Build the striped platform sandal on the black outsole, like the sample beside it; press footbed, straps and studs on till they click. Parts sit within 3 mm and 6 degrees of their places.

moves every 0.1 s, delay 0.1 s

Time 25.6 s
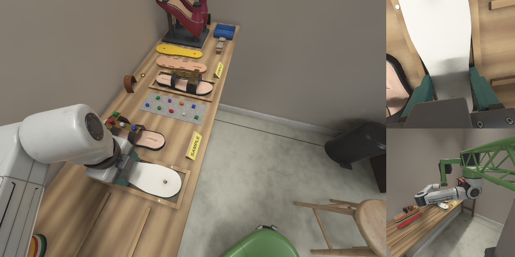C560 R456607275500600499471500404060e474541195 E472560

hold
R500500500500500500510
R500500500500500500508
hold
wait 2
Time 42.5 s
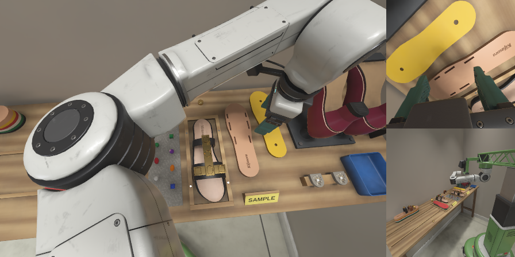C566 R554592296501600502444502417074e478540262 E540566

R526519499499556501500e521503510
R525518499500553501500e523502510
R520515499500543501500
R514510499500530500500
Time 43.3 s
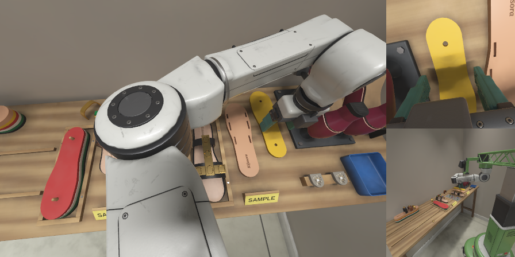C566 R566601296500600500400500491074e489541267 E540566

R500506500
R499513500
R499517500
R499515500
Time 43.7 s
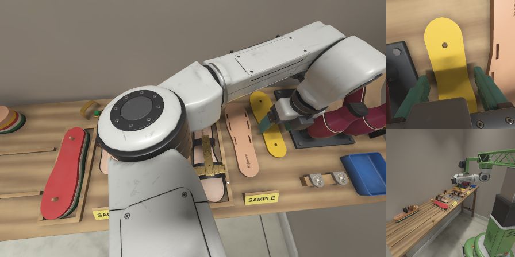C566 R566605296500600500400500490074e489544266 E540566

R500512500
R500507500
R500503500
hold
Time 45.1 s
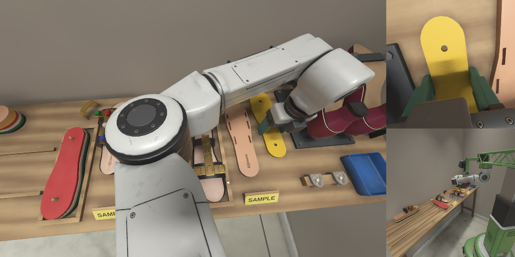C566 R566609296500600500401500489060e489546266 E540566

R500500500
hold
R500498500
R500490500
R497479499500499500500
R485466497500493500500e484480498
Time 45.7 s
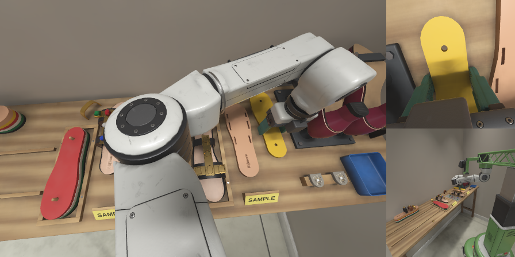C566 R566606296500600500401500489060e488544266 E540566

R471458494500485500500
R455461491500477500500
R444473488499471500500
R437484486499468500500e448495467
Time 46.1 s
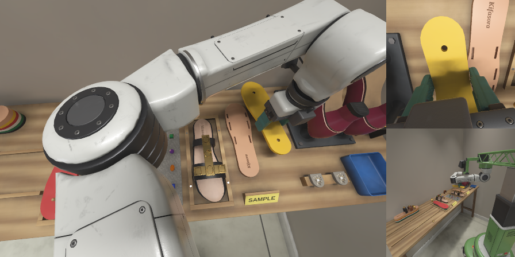C566 R551591293500600501406500465060e473537260 E540566

R435491485499466500500e448498461
R434496486500465500500e452502457
R434498486500466500500e455503453
R434498486500466501500e459502451
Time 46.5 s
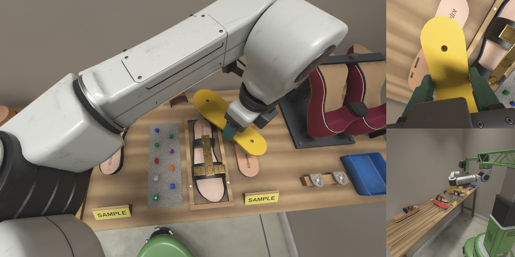C566 R524588287501600500434501424060e452537241 E540566

R434498486499466501500e464503450
R434499486499466500500e468503448
R434499486500466500500e472501447
R434499486500466501500e477500449
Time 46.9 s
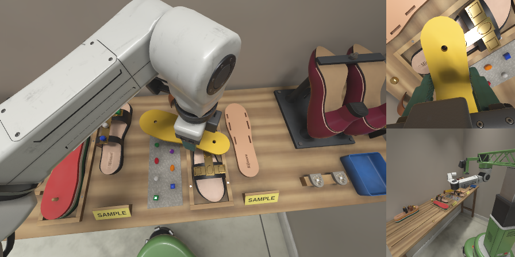C566 R496587281501600500479500402060e438538219 E540566

R434498486499466501500e482499453
R434498486499466500500e486500455
R434498486500466500500e489500457
R434498486500466501500e492499462
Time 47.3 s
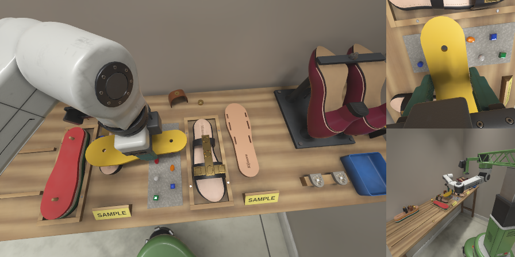C566 R469587275501600500528499404060e432539200 E540566

R434498486500466501500e494498465
R435498486500466500500e496498470
R435499486500466500500e498499477
R435499486500466501500e498496481
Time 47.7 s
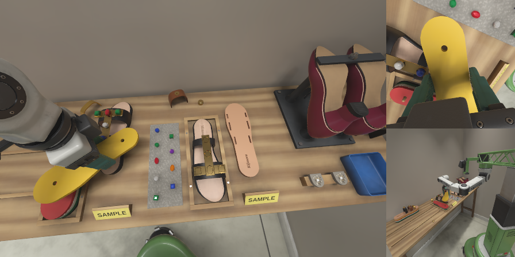C566 R441586269501600500571499430060e430538187 E540566

R434498486500466501500
R434498486500466501500
R435499486500466500500
R438503487500468500500
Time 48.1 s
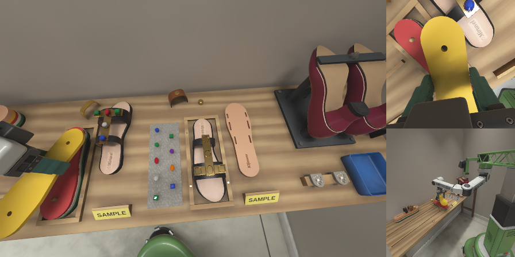C566 R413585263501600500596499473060e430536183 E540566

R444508488500471501500e499496508
R462514493500480501500
R481516497500490501500
R494512500
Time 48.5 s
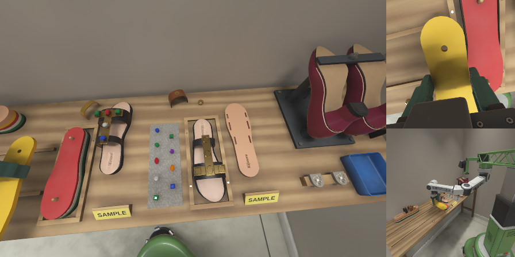C566 R393590259501600500600499508060e430537185 E540566

hold
R500500500500500500500
hold
R502499501
R506499504
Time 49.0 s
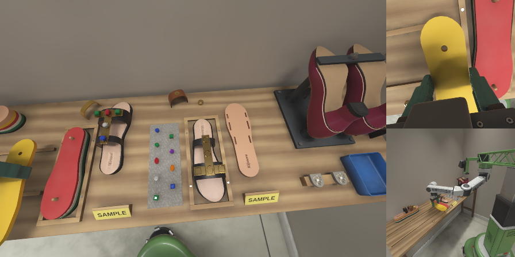C566 R392592259501600500600499510060e430538186 E540566

R513500509
R525500517
R535500524e501502511
R539502527e501501515
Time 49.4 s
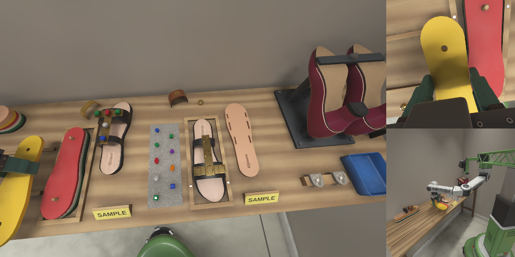C566 R400592264500600500600500510060e430539188 E540566

R536505524
R524509516
R511511508
R503507502
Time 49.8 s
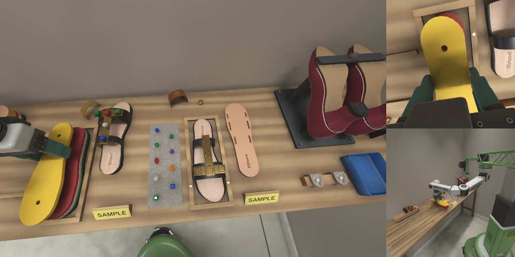C566 R412594273500600500600500510060e431541192 E540566

R501502500
hold
hold
R500503500
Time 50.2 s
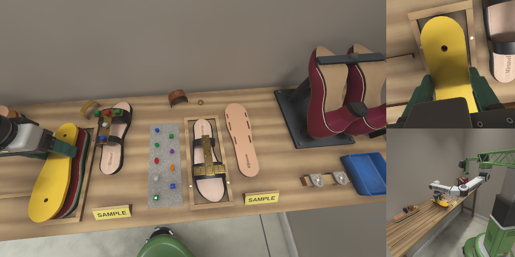C566 R413596273501600500600499510060e431542192 E540566

R500506500500501500500
R500507500
R500506500
R500505500500499500500
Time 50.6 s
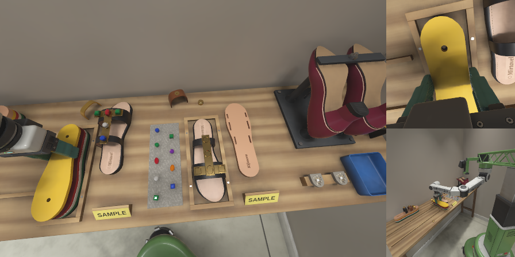C566 R412598273501600500600499509060e431543193 E540566

R500505500
R500506500
R500506500
hold
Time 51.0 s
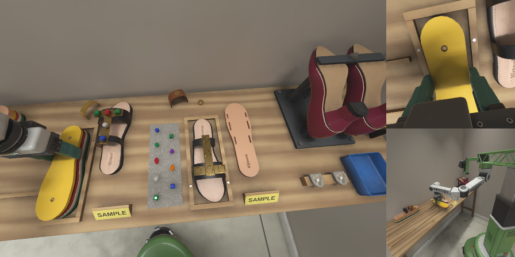C566 R412601273501600500600499510060e432545193 E540566

hold
hold
R500500500500500500510
R500500500500500500508
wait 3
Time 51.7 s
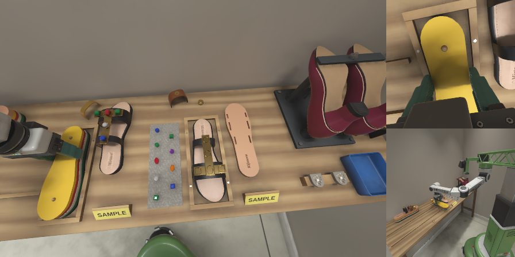C566 R412601273501600500600499510066e432545193 E540566

hold
hold
hold
R501491499
R503480500500502500500
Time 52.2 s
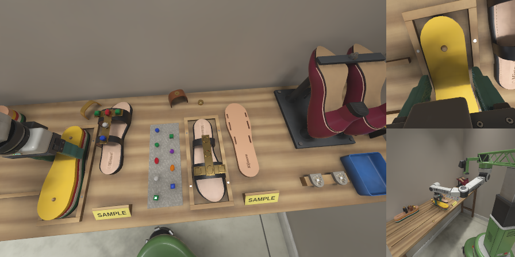C566 R413600273501600500600499510068e432544193 E540566

R514470501500510500500
R529468502500521500506e497484497
R546475503500533500500e498488500
R558486503500541500500e499494502
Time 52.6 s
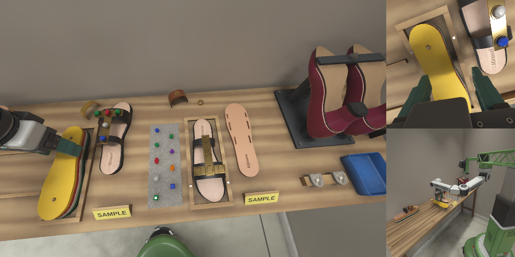C566 R424588274500600500598500482068e430539192 E540566

R565496504500545500500e501501507
R566500504500545500500e502501513
R566502505500546500500e503502517
R566502504500546499500e504501522
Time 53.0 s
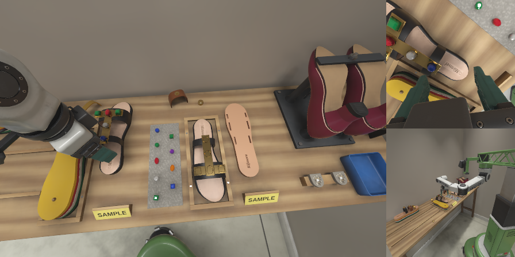C566 R451588276500600500566500425074e431539196 E540566

R565502504500546499500e505500525
R565502504500545500500
R565502505500545500500
R566502504500546500500
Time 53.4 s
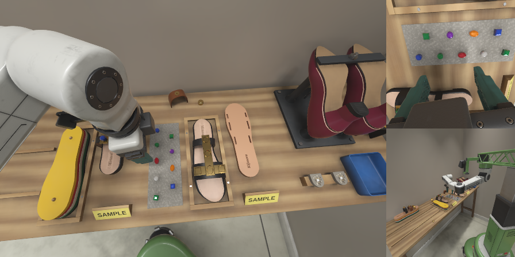C566 R479588278500600500506500400074e434539209 E540566

R565502504500546499500e516498542
R565502504500545499500
R565502505500545500500
R566503504500546500500
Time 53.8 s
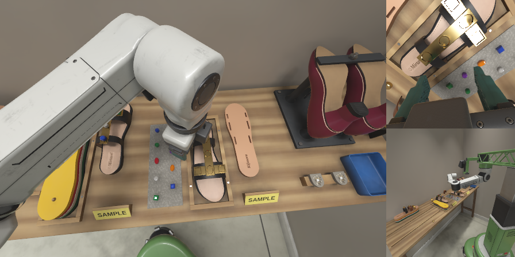C566 R506589279500600500442500418074e442539228 E540566

R565503504500545500500
R564505504500544499500e538497547
R559512504500541499500
R550519503500536499500
